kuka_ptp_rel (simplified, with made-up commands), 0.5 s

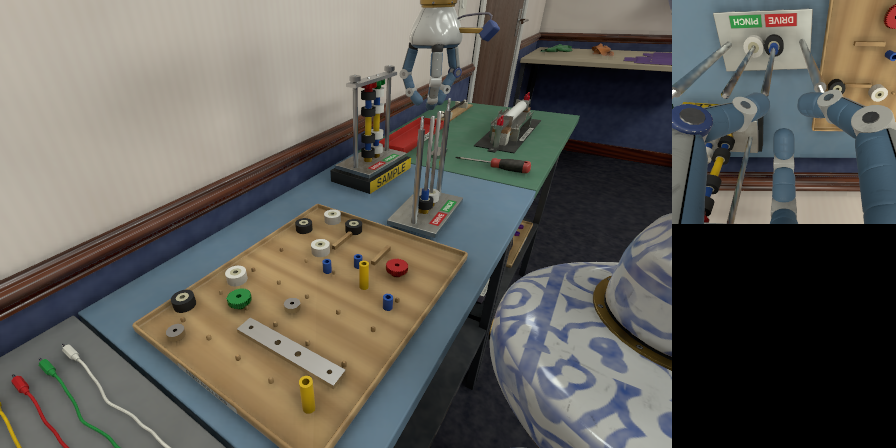R joints 7 24 -32 90 13 70 -102, 462 -246 1043, 0 0 -100, 50 87 0, 26, tips 0 -21 146, 18 10 146, -18 10 146. Torso joints 515. Base. Camera 184 442 1220, 50 -69 -52, -82 -57 -4

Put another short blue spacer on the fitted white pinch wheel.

PTP_REL {A1 -11.69, A2 -5.48, A3 3.15, A4 10.11, A5 -3.39, A6 -5.92, A7 -1.25}
GRIP(26.4)
